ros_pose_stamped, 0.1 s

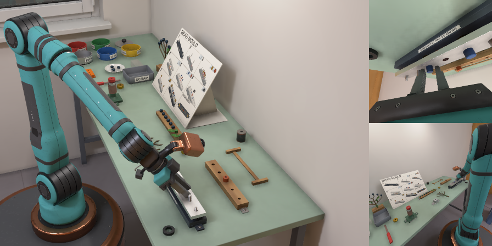R 459 -408 62, 65 -21 -73, 30 95 0, 24. Camera 130 -1571 1050, 23 82 -52, 97 -26 1
pose: {position: {x: 0.4588, y: -0.4081, z: 0.0624}, orientation: {x: 0.143, y: 0.919, z: -0.056, w: 0.364}}
gripper: {position: 0.0241}

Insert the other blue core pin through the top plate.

pose: {position: {x: 0.4591, y: -0.4081, z: 0.0678}, orientation: {x: 0.143, y: 0.918, z: -0.056, w: 0.365}}
gripper: {position: 0.0291}
